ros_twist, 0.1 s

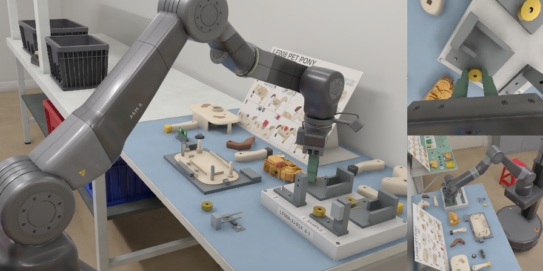R 679 -210 63, 0 0 -100, -94 -33 0, 24. Base. Camera -289 -642 545, 73 58 -36, 63 -77 3

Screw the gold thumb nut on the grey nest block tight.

twist: {linear: {x: 0.000, y: 0.000, z: 0.000}, angular: {x: 0.00, y: 0.00, z: -2.10}}
gripper: {position: 0.018}
cmd_vel: {linear: {x: 0.000, y: 0.000}, angular: {z: 0.00}}
